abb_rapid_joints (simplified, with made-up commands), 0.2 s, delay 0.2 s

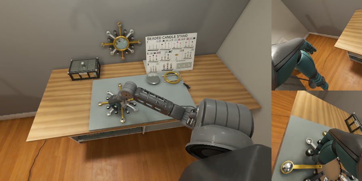R joints -11 26 10 114 34 -74 -3, 442 -361 57, -11 5 -99, 99 11 -10, 0, tips 15 36 124, 16 57 126, 7 44 65, -10 42 57. L joints 77 37 -58 112 53 -100 60, 548 119 392, 0 0 -100, -100 0 0, 96, tips 15 12 123, 21 -106 124, 4 -106 125, -13 -107 122. Torso joints 490. Base. Head -68 54. Camera 188 -68 765, 22 -55 -81, -93 -38 0
T_ROB_R: MoveAbsJ [-11.1,26.2,10.4,114.3,34.0,-74.3,-3.0], v10, fine, tool0;
T_ROB_R: g_MoveTo 0.0;
T_ROB_R: Set_thumb [15.2,36.3,124.4];
T_ROB_R: Set_index [15.9,56.9,125.7];
T_ROB_R: Set_middle [6.5,44.4,64.6];
T_ROB_R: Set_ring [-9.7,42.2,57.0];
T_ROB_L: MoveAbsJ [76.6,37.2,-58.2,111.5,53.0,-99.7,59.8], v10, fine, tool0;
T_ROB_L: g_MoveTo 96.0;
T_ROB_L: Set_thumb [15.0,12.0,123.1];
T_ROB_L: Set_index [21.1,-105.6,124.2];
T_ROB_L: Set_middle [4.0,-106.2,125.3];
T_ROB_L: Set_ring [-12.6,-106.9,121.5];
Set_torso [490.3];
Set_base [0.0,0.0,0.0];
Set_head [-67.9,53.8];

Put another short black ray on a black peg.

T_ROB_R: MoveAbsJ [-11.4,26.1,10.4,113.6,34.4,-72.9,-4.0], v20, fine, tool0;
T_ROB_R: Set_thumb [16.0,43.8,122.3];
T_ROB_R: Set_index [16.9,49.1,122.8];
T_ROB_R: Set_middle [6.5,44.3,64.3];
T_ROB_R: Set_ring [-9.7,42.2,56.9];
